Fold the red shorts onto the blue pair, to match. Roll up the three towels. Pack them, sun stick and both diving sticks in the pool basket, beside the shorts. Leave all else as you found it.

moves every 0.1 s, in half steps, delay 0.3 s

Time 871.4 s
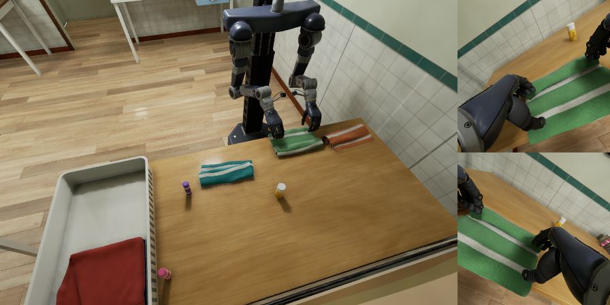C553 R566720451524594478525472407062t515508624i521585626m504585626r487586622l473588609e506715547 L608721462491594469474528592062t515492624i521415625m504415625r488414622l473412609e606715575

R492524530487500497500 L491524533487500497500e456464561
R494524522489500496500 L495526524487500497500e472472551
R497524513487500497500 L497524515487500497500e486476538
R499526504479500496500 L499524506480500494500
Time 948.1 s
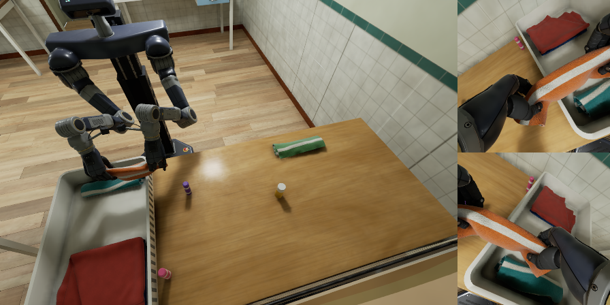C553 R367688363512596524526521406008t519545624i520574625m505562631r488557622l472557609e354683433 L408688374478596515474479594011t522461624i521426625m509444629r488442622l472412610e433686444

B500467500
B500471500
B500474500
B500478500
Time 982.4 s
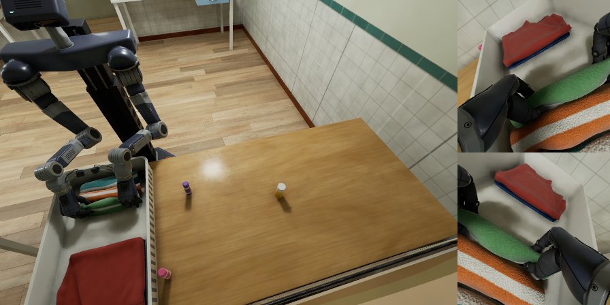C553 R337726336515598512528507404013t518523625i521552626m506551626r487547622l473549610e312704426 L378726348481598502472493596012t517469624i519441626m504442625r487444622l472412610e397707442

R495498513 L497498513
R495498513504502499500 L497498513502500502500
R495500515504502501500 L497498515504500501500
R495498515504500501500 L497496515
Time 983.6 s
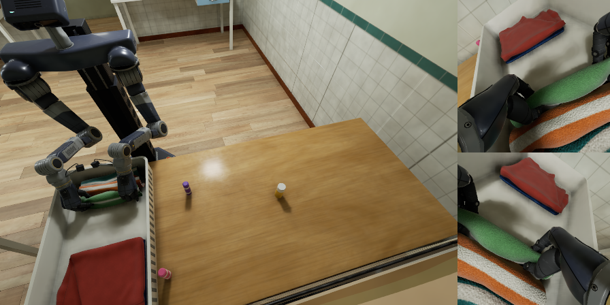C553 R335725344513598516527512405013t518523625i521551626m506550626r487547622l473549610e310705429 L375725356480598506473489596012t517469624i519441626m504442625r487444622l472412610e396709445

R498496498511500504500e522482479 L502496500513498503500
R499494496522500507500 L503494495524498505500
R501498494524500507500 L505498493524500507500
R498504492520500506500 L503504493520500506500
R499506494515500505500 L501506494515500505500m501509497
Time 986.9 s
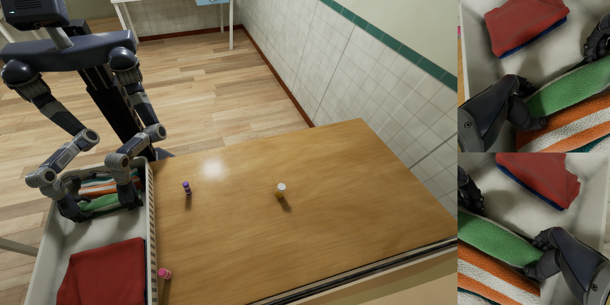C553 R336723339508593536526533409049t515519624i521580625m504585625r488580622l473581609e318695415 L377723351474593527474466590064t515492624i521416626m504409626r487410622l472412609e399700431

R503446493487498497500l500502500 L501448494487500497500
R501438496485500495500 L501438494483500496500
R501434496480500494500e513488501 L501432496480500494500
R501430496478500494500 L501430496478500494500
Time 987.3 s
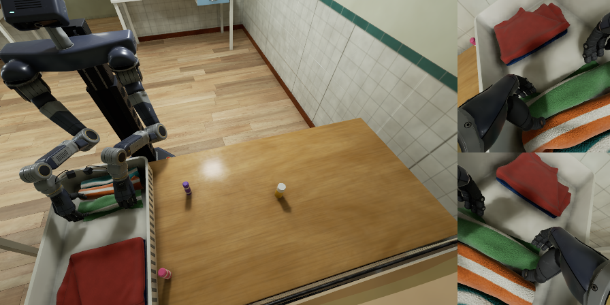C553 R337714337509595528527525407061t515509624i521585625m504585625r488585622l473586609e319693415 L378714349476595519473475593062t515492624i521415626m504414625r487414622l472412609e401698429

R499434496480500494500 L501434496480500494500
R498460498489500496500 L500460498489500496500
L498486500
hold
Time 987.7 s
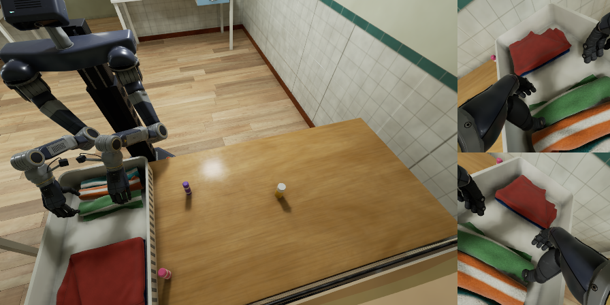C553 R337699335514598513528509404061t515509624i521585625m504585625r488585622l473587609e321691415 L378699347481598504472491596062t515492624i521415626m504414625r487414622l472412609e402695427

hold
R498498502
R498490502e502490500 L498490502e502490500
R498474502e502474500 L498474502e502476500
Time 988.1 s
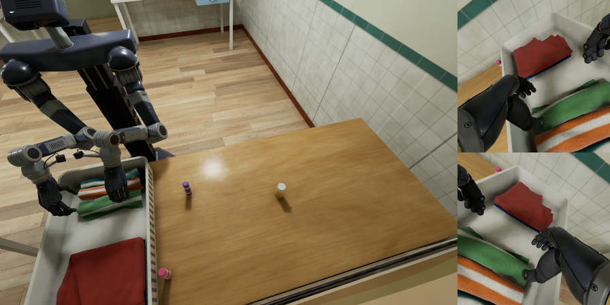C553 R337697335514598512528508404061t515509624i521585625m504585625r488585622l473587609e321691415 L378698347481598503472492596062t515492624i521415626m504414625r487414622l472412609e402695427

R498460502e502462498 L498460502e502462500
R498450502e501456496 L498450502e501456496
R498450502e501456496 L498450502e501456496
R498456502e500458498 L498456500e500458498
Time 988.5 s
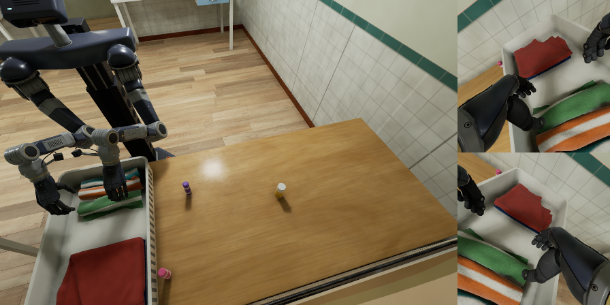C553 R337692335514598512528508404061t515509624i521585625m504585625r488585622l473587609e322686415 L378692347481598503472492596062t515492624i521415626m504414625r487414622l472412609e403690427

R498460500e500460500 L498460500e500460500
R498462500e500460500 L498462502e500462502
R498468502e498464502 L498466502e499464504
R498480502e497474505 L498480502e499474506
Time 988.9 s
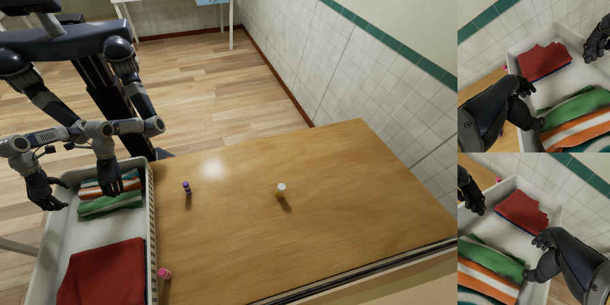C553 R337682335514598512528508404061t515509624i521585625m504585625r488585622l473587609e322676414 L378682347481598503472492596062t515492624i521415626m504414625r487414622l472412609e403680426

L498494502
hold
hold
hold
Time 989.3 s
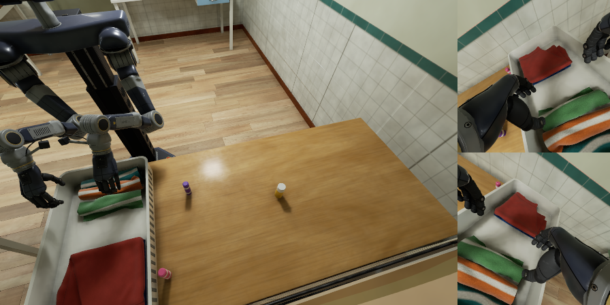C553 R337678335514598512528508404061t515509624i521585625m504585625r488585622l473587609e321671415 L378678347481598503472492596062t515492624i521415626m504414625r487414622l472412609e403675427

hold
B500502500
B501506500
L500498502 B502513500
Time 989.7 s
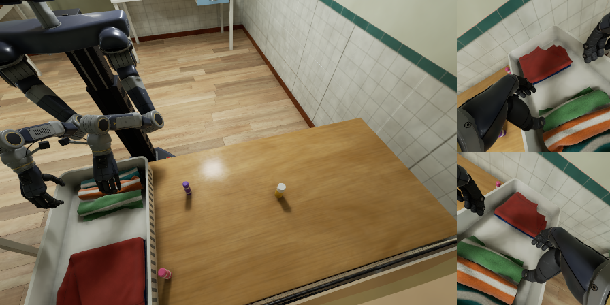C553 R337678335514598512528508404061t515509624i521585625m504585625r488585622l473587609e322671415 L378678347481598503472492596062t515492624i521415626m504414625r487414622l472412609e403675427

B503520500
R507498503 B504527501
B505533501
B506539501
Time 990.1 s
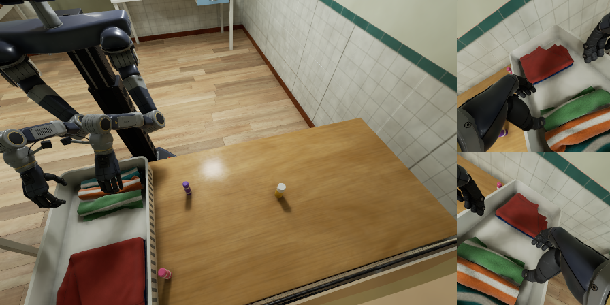C553 R342678335515598512528508404061t515509624i521585625m504585625r488585622l473587609e327671415 L383678347481598503472492596062t515492624i521415626m504414625r487414622l472412609e408675427

B507545501
B507549501
B508553500
B508558501
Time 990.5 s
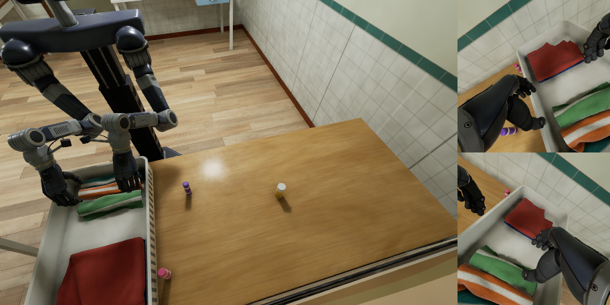C553 R360677337514598512528508404061t515509624i521585625m504585625r488585622l473587609e344671417 L401678349481598503472492596062t515492624i521415626m504414625r487414622l472412609e426675429

B509561501
B509563501
B510565501
B510566501
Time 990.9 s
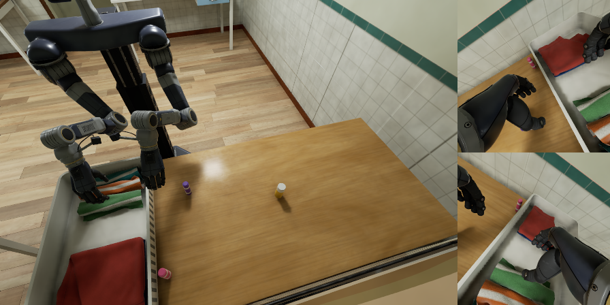C553 R386677340514598512528508404061t515509624i521585625m504585625r488585622l473587609e370671420 L427678352481598503472492596062t515492624i521415626m504414625r487414622l472412609e451675432

B510567501
B509567501
B509565501
B509563502
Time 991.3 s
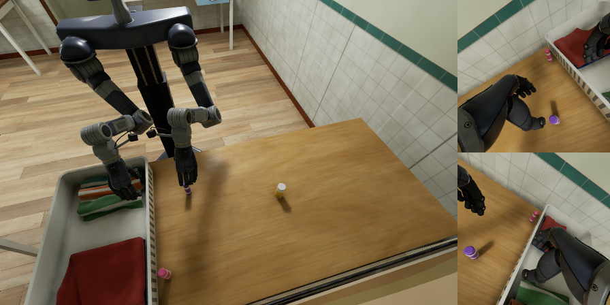C553 R416678343514598512528508404061t515509624i521585625m504585625r488585622l473587609e400671423 L457678355481598503471492595062t515492624i521415626m504414625r487414622l472412609e481675436

B509561502
B509558501
B509554500
B508550501
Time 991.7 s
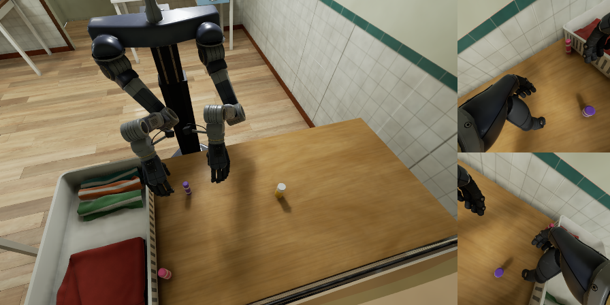C553 R446677347514598512529508405061t515509624i521585625m504585625r488585622l473587609e429671427 L487678359481598503471492595062t515492624i521415626m504414625r487414622l472412609e510675440

B506545501
B505540501
B505534500
B505527500
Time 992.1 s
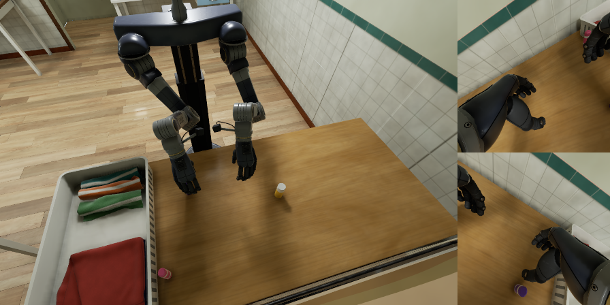C553 R469678349514598513529508405061t515509624i521585625m504585625r488585622l473587609e452671429 L510678362481598503471492595062t515492624i521415626m504414625r487414622l472412609e533675443

B503521500
B502514501
B501507500
hold
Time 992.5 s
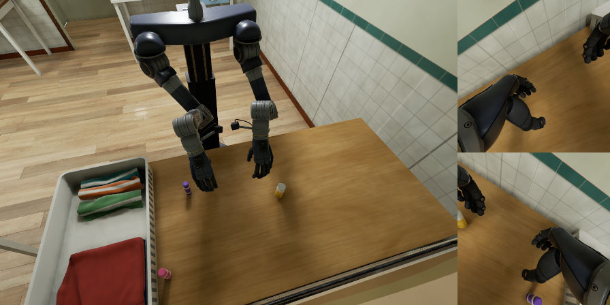C553 R482678351514598513529508405061t515509624i521585625m504585625r488585622l473587609e464671431 L523678363481598503471492595062t515492624i521415626m504414625r487414622l472412609e545675444

hold
hold
hold
hold
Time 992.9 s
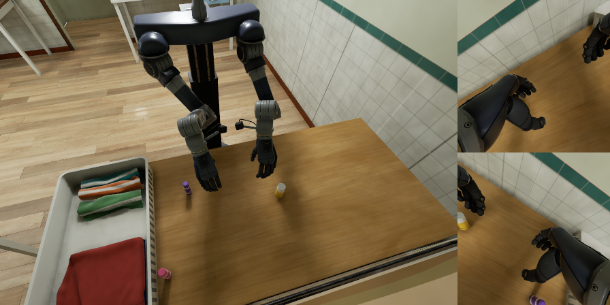C553 R483677351514598513529508405061t515509624i521585625m504585625r488585622l473587609e466671431 L524678364481598502471492595062t515492624i521415626m504414625r487414622l472412609e547675444

R479512509498502502500 L516512501499500496500
R458526515497504505500 L532526497499498494500
R452530516495504505500 L536530498499498494500
R454530516495504505500 L538530498500498492500
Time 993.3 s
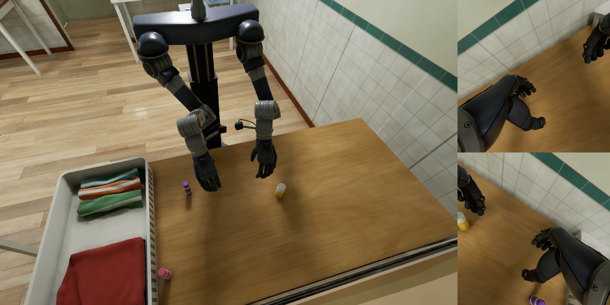C553 R482679352513598512529508404061t515509624i521585625m504585625r488585622l473587609e465672432 L526679364482598502470492595062t515492624i521415626m504414625r487414622l472412609e547675445

R454530516495504505500 L538530496498498492500
R454532516495504505500 L538530496498498492500
R455532518497504505500 L538530498498498492500
R455530518497504505500 L540530497498498492500
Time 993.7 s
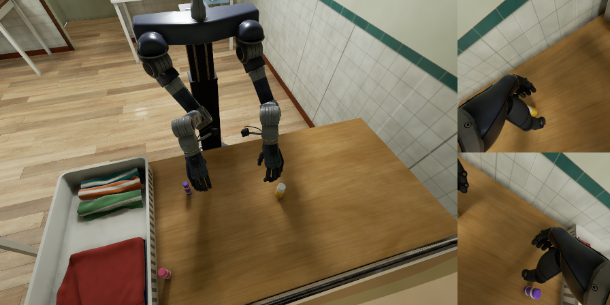C553 R471686355510599508525505403061t515509624i521585625m504585625r488585622l473587609e459680437 L535686362487599501469494595062t515492624i521415626m504414625r487414622l472412609e549678449

R454530516495504507500 L538530498498498492500
R454530516495504507500 L538528498498498492500
R452530516495504505500 L538528496499498494500
R454530516497504505500 L538530496501498494500
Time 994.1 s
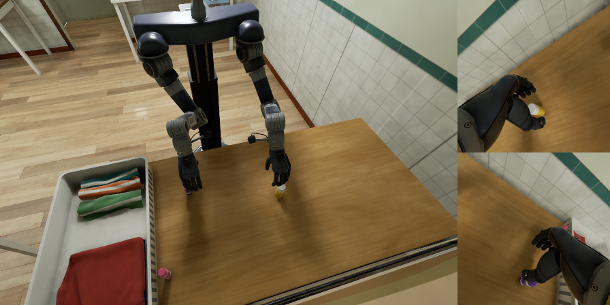C553 R461693358505600504522503402061t515509624i521585625m504585625r488585622l473587609e452686443 L544693361493600501467497594062t515492624i521415626m504414625r487414622l472412609e550680453

R454530516497504505500 L538530498500498492500
R458528515495504505500 L536528498498498492500
R473516510 L520516500
R491504504
